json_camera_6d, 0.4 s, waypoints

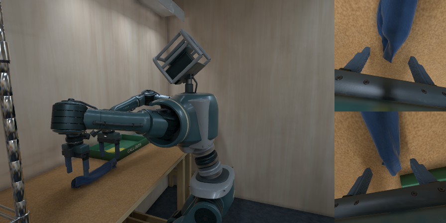R -296 224 1031, 2 99 15, -91 -5 41, 85. L -378 254 846, 2 99 14, 91 4 -41, 86. Base. Camera 434, -2 -99 -14
{"right": {"position": [-0.296, 0.224, 1.031], "rotation": [-0.410, 0.144, -0.901, -0.912, -0.048, 0.407], "gripper": 0.085}, "left": {"position": [-0.378, 0.254, 0.846], "rotation": [0.409, -0.140, 0.902, 0.912, 0.039, -0.407], "gripper": 0.086}, "base": [0.000, 0.000, 0.000]}

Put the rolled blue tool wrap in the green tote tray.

{"right": {"position": [-0.296, 0.279, 1.040], "rotation": [-0.413, 0.142, -0.900, -0.911, -0.049, 0.410], "gripper": 0.074}, "left": {"position": [-0.379, 0.309, 0.854], "rotation": [0.408, -0.140, 0.902, 0.913, 0.041, -0.407], "gripper": 0.074}, "base": [0.000, 0.000, 0.000]}
